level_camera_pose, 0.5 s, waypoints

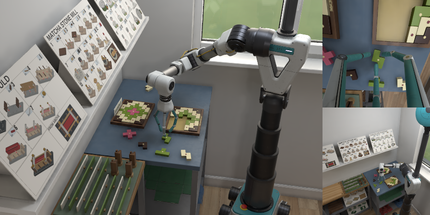R 20 1279 1709, 0 100 1, 80 0 -60, 40, tips 0 -26 199, 22 13 199, -23 13 199. Base. Camera 2198, 0 55 83, 100 0 0
R505820677500600501580500440040t500500500i500500500m500500500 B500500500

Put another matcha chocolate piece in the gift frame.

R504822675500600500578500437040
